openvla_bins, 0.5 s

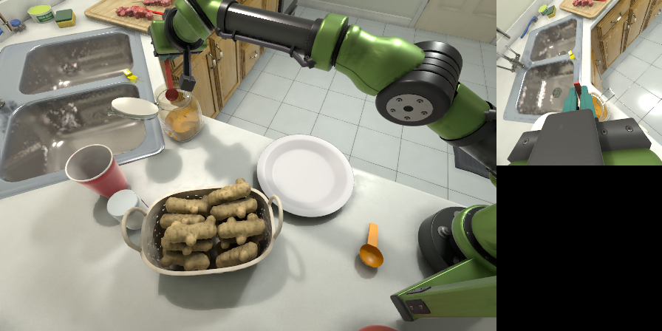R -184 -256 534, -52 -13 85, 84 -29 47, 10. Camera 533, 0 -54 -84

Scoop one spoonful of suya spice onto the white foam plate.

120 157 163 138 133 121 0
